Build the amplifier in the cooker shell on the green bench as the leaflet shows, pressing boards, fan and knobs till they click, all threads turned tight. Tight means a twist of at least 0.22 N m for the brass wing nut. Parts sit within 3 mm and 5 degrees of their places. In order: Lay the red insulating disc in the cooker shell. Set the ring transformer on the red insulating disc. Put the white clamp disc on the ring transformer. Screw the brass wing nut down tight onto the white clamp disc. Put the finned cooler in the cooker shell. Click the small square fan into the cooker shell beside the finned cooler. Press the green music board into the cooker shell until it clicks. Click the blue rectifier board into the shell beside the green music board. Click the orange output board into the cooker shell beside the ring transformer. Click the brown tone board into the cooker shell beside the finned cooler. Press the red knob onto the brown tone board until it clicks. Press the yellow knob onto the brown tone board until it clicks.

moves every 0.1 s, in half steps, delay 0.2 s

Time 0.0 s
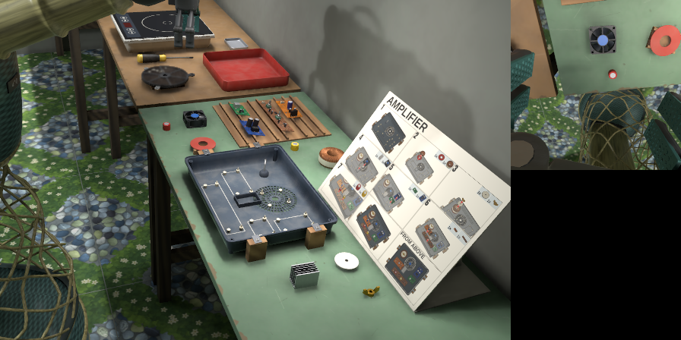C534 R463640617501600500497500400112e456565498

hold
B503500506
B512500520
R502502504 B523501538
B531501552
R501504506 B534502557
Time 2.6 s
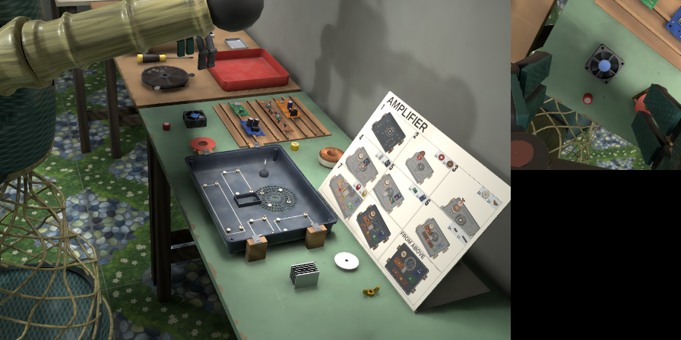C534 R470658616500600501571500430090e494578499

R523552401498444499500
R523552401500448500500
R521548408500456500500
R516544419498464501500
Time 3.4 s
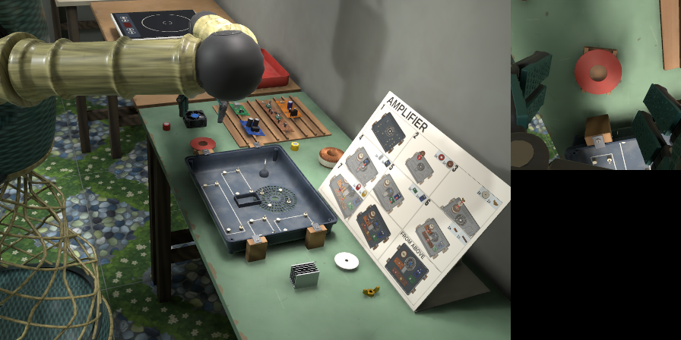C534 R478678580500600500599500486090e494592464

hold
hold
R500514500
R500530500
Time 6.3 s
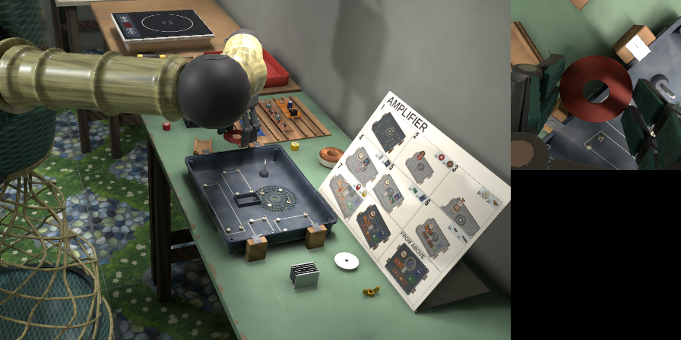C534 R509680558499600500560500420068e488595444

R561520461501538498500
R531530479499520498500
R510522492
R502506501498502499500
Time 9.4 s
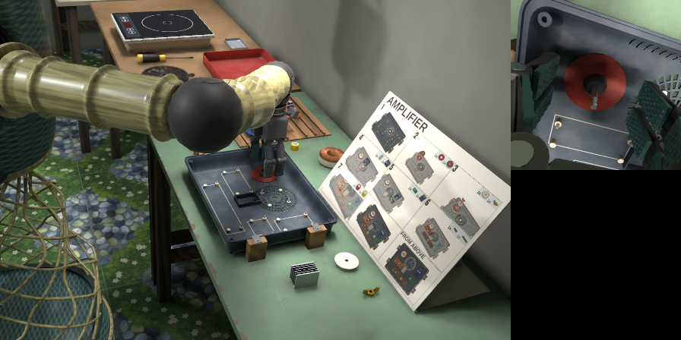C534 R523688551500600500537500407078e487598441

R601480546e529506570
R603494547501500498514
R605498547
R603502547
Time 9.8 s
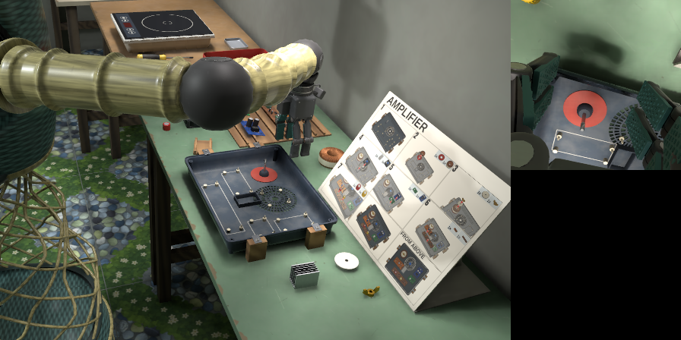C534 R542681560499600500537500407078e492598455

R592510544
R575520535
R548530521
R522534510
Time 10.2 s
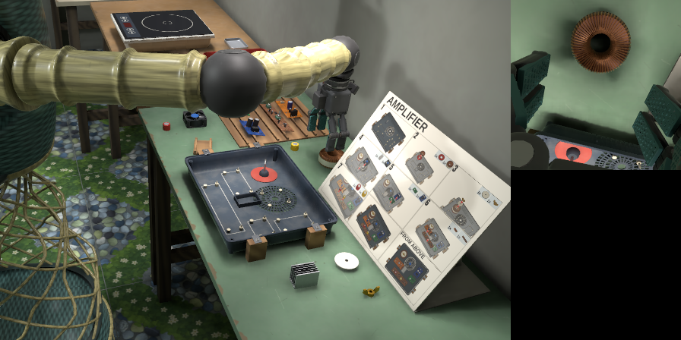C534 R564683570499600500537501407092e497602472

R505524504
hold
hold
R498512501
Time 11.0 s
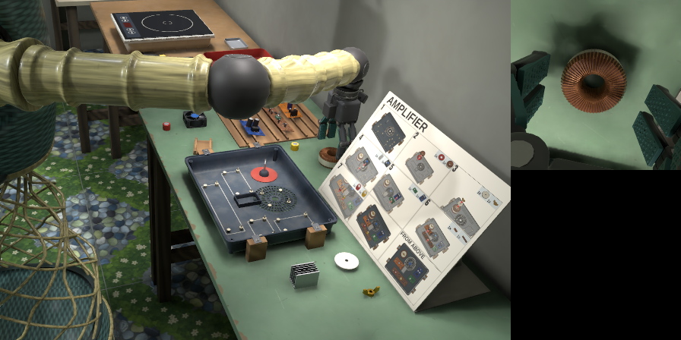C534 R567691571500600500537500407092e498607476

R498524499
R500510500
R500502500498500499472
hold
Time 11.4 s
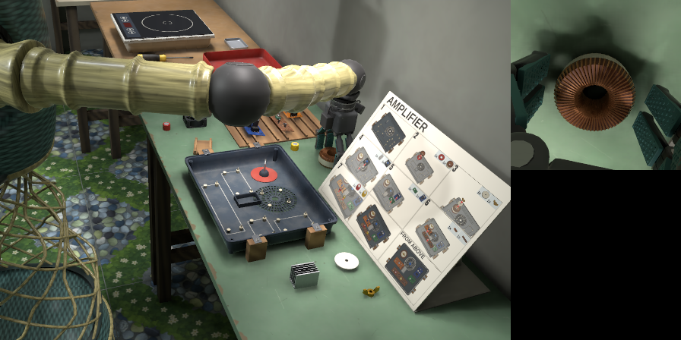C534 R566698571500600500537500407092e499610476

R499498502500500500500
hold
R500500500
hold
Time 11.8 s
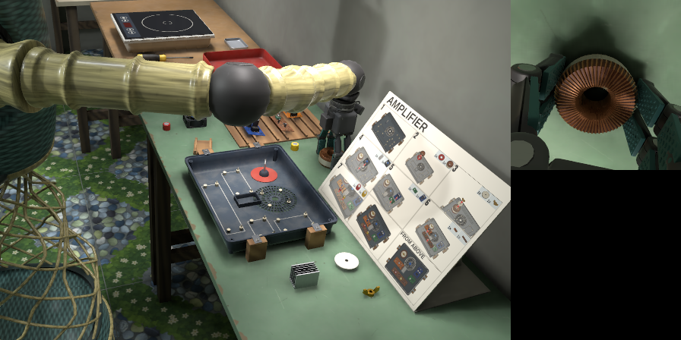C534 R566698571500600499537500407069e499610477

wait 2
R500478500
R496454499
R483426493
R463414484
R439424473
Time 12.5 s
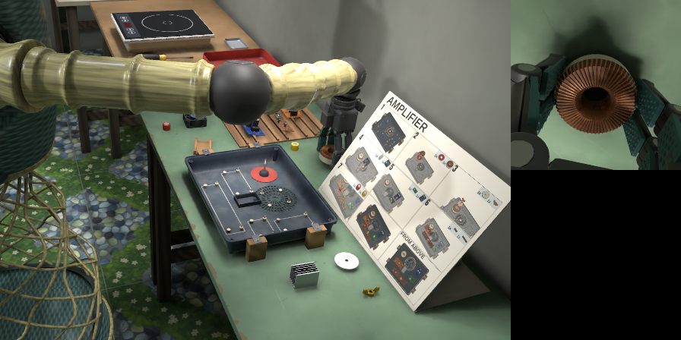C534 R566692571500600500537500407069e498605474

R419448461e479470424
R406472456e476482419
R404486455
R402494457
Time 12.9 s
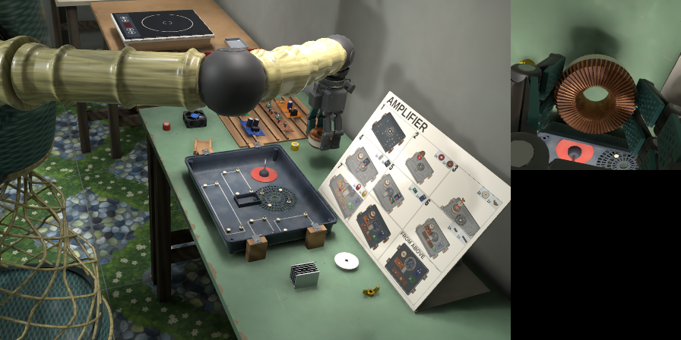C534 R549679563501600500537499407069e493598459

R400498456
R406500456
R417504461
R443516474
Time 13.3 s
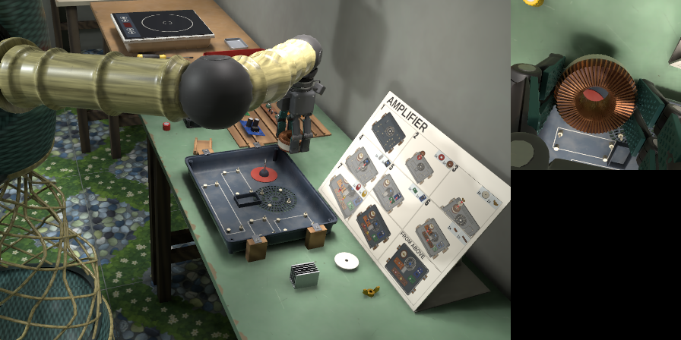C534 R531679555501600500537500407069e487595443

R468524487
R486516496
hold
R498496501500502500500
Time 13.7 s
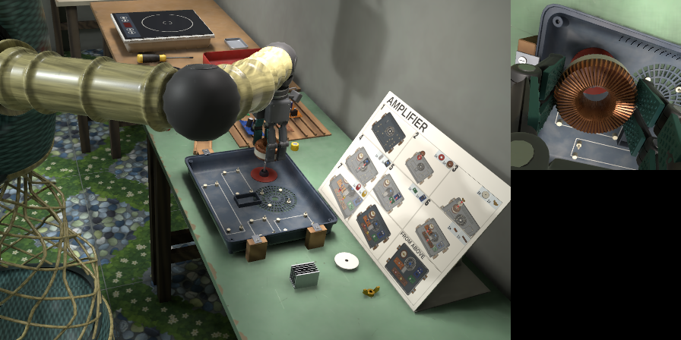C534 R521683550500600500537500407069e485596438

hold
hold
hold
hold
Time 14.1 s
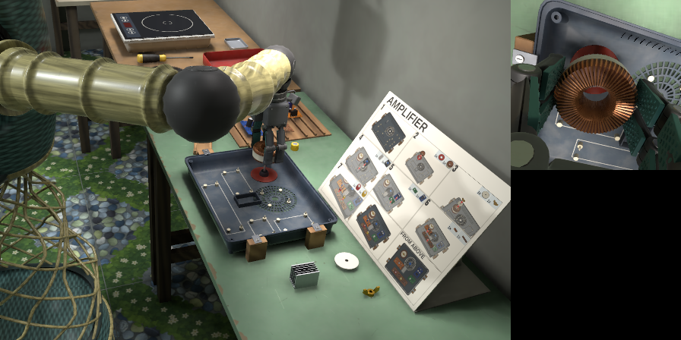C534 R520683550500600500536500407069e485596438

hold
R499494502
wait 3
R498506501
R498518501502498501500
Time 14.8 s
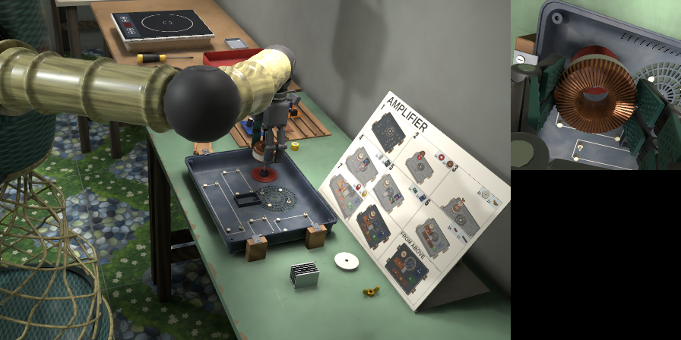C534 R520683550500600500536500407069e485596438

R498528499
R498534499500500500500e504522501
R499536502e505524504
R499534502
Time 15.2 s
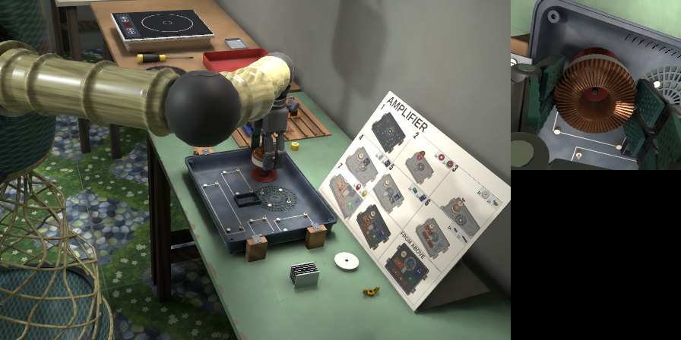C534 R520689550500600500537501407069e486599439

R498524499
R498514499
R498506499
hold
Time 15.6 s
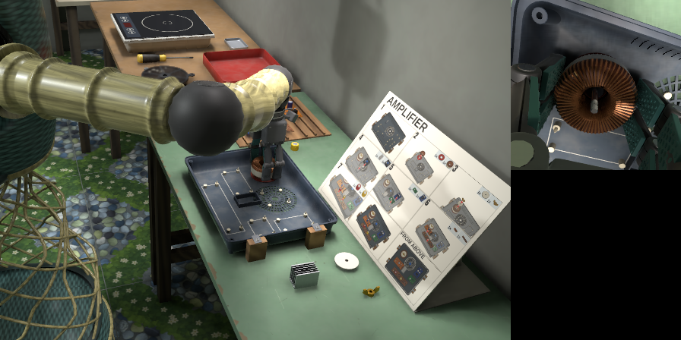C534 R520696550500600500537500407069e487603439

R499498502
hold
R499500502500500500510
hold
R498498499
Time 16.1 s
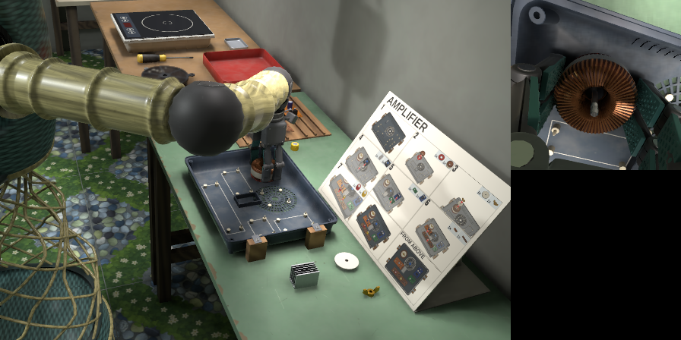C534 R520696550500600500537500407072e487603440

hold
hold
hold
R500474500
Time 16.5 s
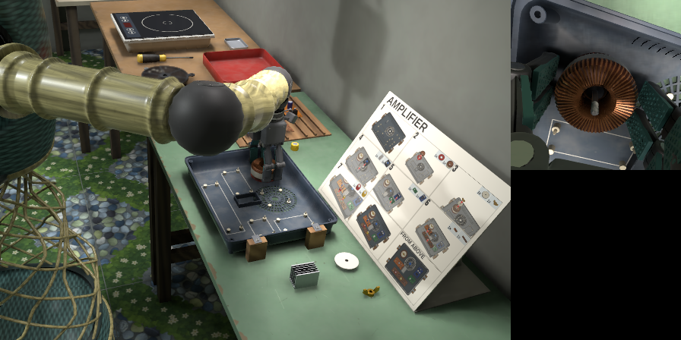C534 R520696550500600500537500407079e487603440

R501448496
R513430475500502500500
R526430449500506500500
R547452419500508500500
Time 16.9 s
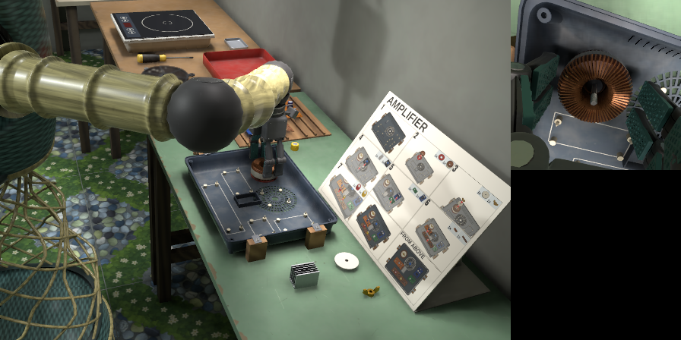C534 R520689549500600500537500407079e485598437

R559482398499510502493e462506434
R565498389499512502500e462518434
R565500389500514500500
R563498391500514500500
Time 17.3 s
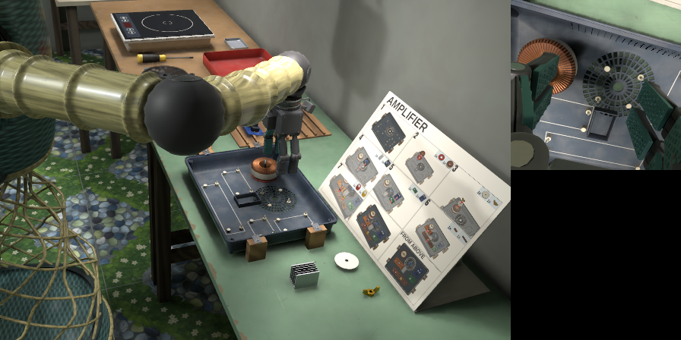C534 R533681527499600500529501404072e477598423

R563500391498514499500
R564500389499516498500
R564500389499516498500
R564500389500514500500e477514471
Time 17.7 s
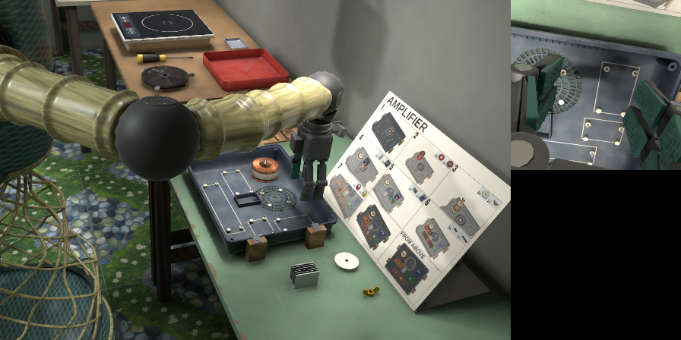C534 R547681502499600501518501402072e469599413

R564502395498512499500e483516479
R557520404498510499500
R547536420498508499500
R528548452499506498500
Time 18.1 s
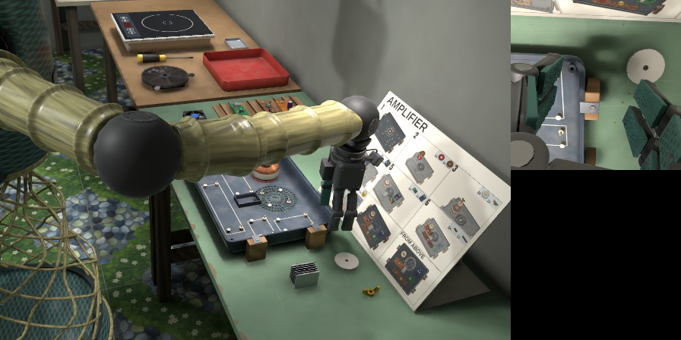C534 R559681481499600501510501400072e466603408

R511544482
R502526499
hold
hold
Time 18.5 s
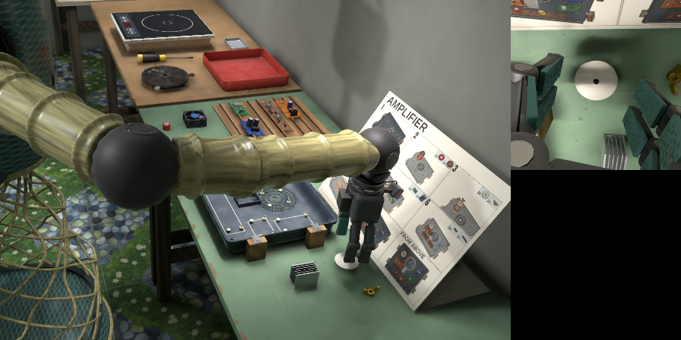C534 R564691472499600501506501400072e466606408

hold
R494514500498512499500
R490530499498522501500
R492534500499516502500
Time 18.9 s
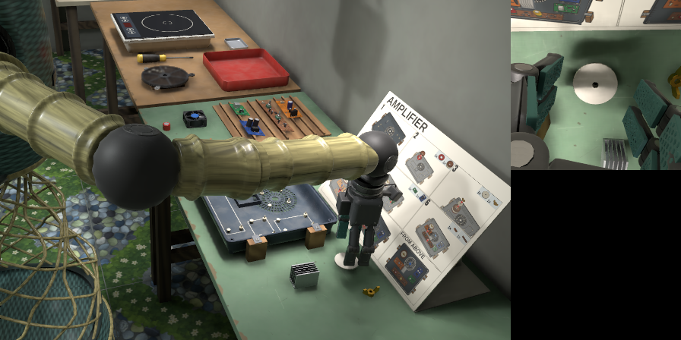C534 R564691472500600500505500400072e466606408

R496526501
R498512501
R499502502501500498470
hold
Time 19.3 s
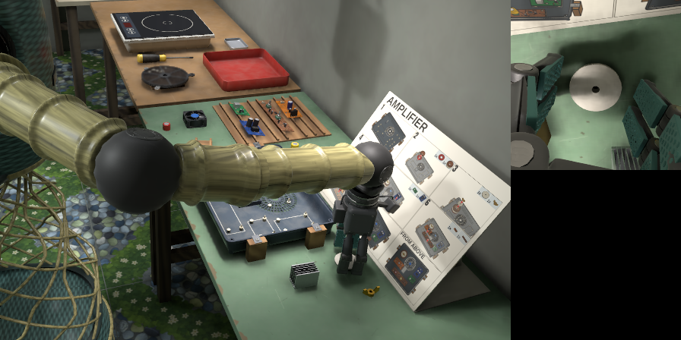C534 R563698472499600500496500400072e466608408

hold
hold
hold
hold
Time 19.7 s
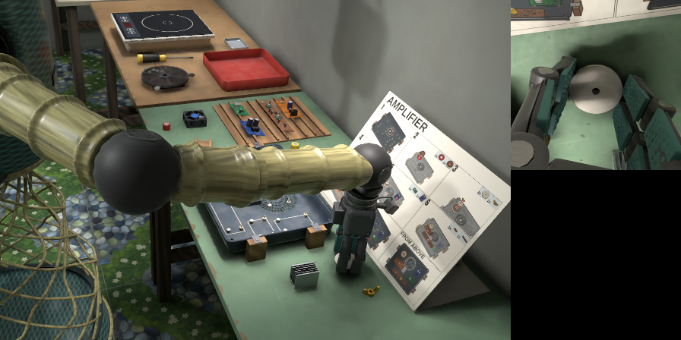C534 R563698472500600500496500400049e466608408

R500474500
R497448503
R489420518500498500500
R477412537498494501500
R462432571498490501500e504480507
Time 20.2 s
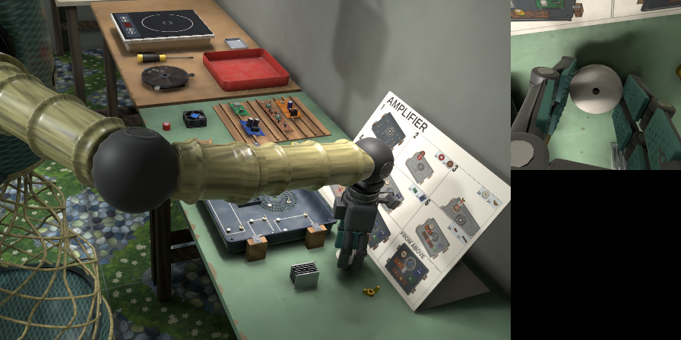C534 R562688473500600500496500400049e465604407

R446464599499488502500e512486516
R438488612499484502500e517488521
R437496616502482501500
R435500615502480501500
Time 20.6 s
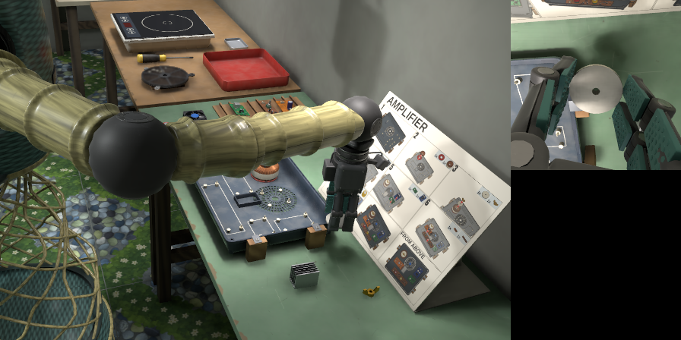C534 R553679489500600499503499400049e467600410

R435500615499480502500
R438502614499480502500
R438502614502480501500e536494551
R435500615502482501500e537494556
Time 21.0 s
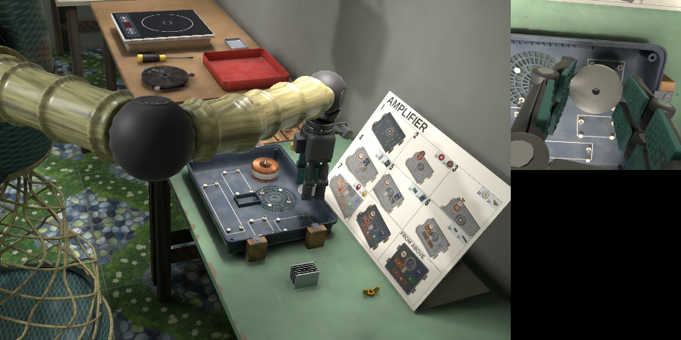C534 R540679514500600499518499402049e473597419

R436500613500484500500e539492562
R442502606500486500500e538496564
R449508594501488502500
R464520563501492502500
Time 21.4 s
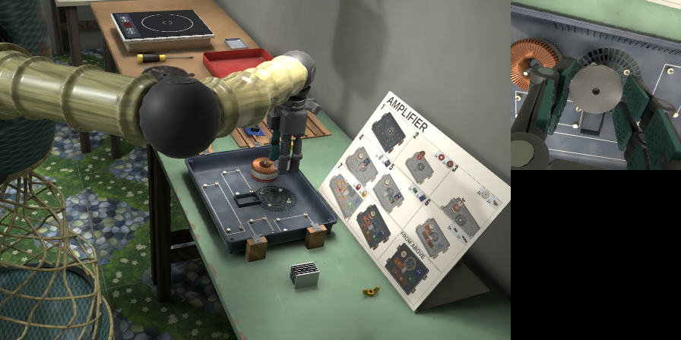C534 R526679538500600499531499405049e482595432

R483530531502496501500
R495522511
hold
hold
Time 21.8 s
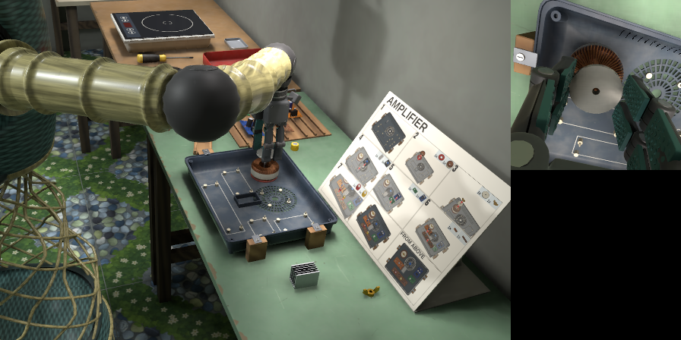C534 R520684550500600499536499407049e486597439

hold
hold
R500502500500498500500
R500504500
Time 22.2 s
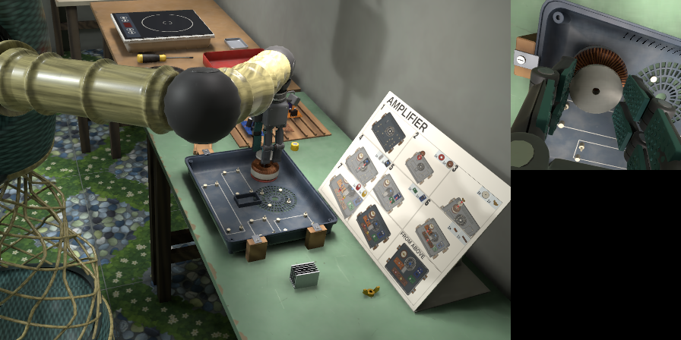C534 R520684550500600500536500407049e486597439

R500506500
R499508502
R499508502
R500508500
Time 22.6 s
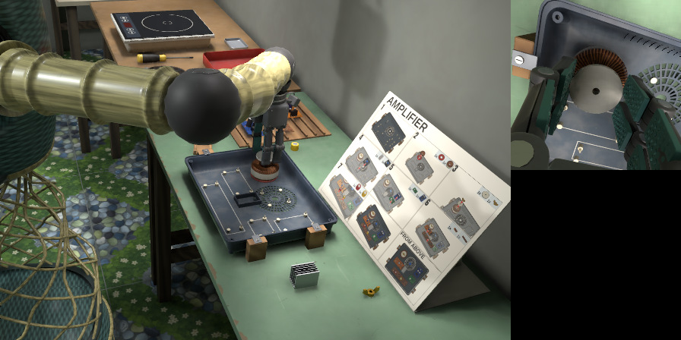C534 R520685550500600500537500407049e486597439

R500508500
R500508500
R499508502
R499508502
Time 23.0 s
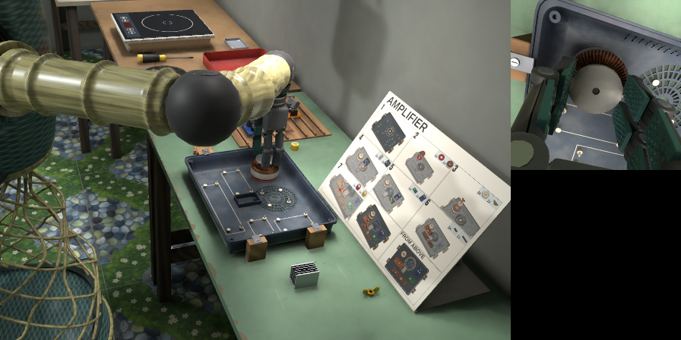C534 R520687550500600500537500407049e486598439

R499510502
R500510500
R500508500
R500508500
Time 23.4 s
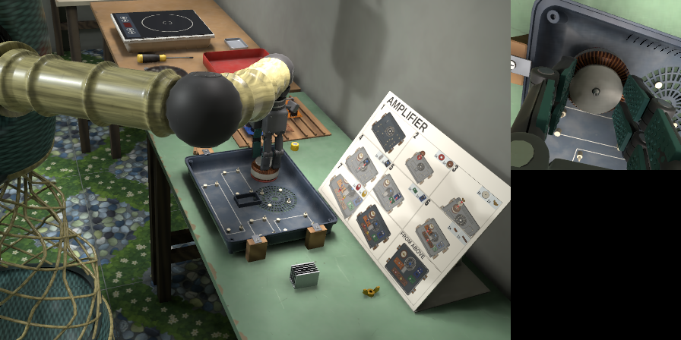C534 R520689550500600500537500407049e486599439

hold
hold
R500502500500500500510
R498500501
